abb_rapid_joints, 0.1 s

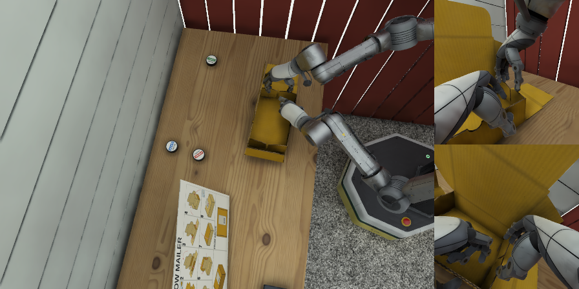R joints 54 7 -52 67 27 -66 47, 733 85 92, -9 7 -99, 96 27 -7, 62, tips 12 11 134, 25 91 136, 6 89 134, -11 91 131. L joints 14 14 -18 100 29 -47 27, 665 111 67, 18 -58 -80, -97 4 -25, 20, tips 15 -25 123, 17 -76 124, 7 -47 80, -11 -43 71. Torso joints 782. Base. Camera 570 771 1388, 21 -27 -94, -89 -44 -7
T_ROB_R: MoveAbsJ [54.4,6.7,-52.0,66.6,27.1,-66.3,47.3], vmax, fine, tool0;
T_ROB_R: g_MoveTo 62.4;
T_ROB_R: Set_thumb [12.1,11.1,134.0];
T_ROB_R: Set_index [24.7,90.7,135.5];
T_ROB_R: Set_middle [6.1,88.7,134.4];
T_ROB_R: Set_ring [-11.1,91.1,131.0];
T_ROB_L: MoveAbsJ [14.0,13.7,-17.5,99.6,29.3,-47.5,26.7], vmax, fine, tool0;
T_ROB_L: g_MoveTo 20.2;
T_ROB_L: Set_thumb [15.5,-25.3,122.6];
T_ROB_L: Set_index [17.3,-76.0,124.0];
T_ROB_L: Set_middle [6.9,-47.4,80.4];
T_ROB_L: Set_ring [-10.7,-43.4,71.1];
Set_torso [781.6];
Set_base [0.0,0.0,0.0];

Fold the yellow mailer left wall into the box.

T_ROB_R: MoveAbsJ [54.6,6.4,-51.9,65.5,28.3,-66.4,46.7], vmax, fine, tool0;
T_ROB_R: g_MoveTo 62.6;
T_ROB_R: Set_thumb [11.9,11.0,133.9];
T_ROB_R: Set_index [24.7,90.2,135.5];
T_ROB_R: Set_middle [5.9,89.4,135.6];
T_ROB_R: Set_ring [-11.1,90.9,131.0];
T_ROB_L: MoveAbsJ [14.1,13.7,-17.5,99.5,29.4,-47.5,26.7], vmax, fine, tool0;
T_ROB_L: g_MoveTo 18.1;
T_ROB_L: Set_thumb [16.0,-27.3,121.9];
T_ROB_L: Set_middle [7.0,-47.5,80.5];
T_ROB_L: Set_ring [-10.6,-43.4,71.2];
Set_base [0.2,0.0,0.0];
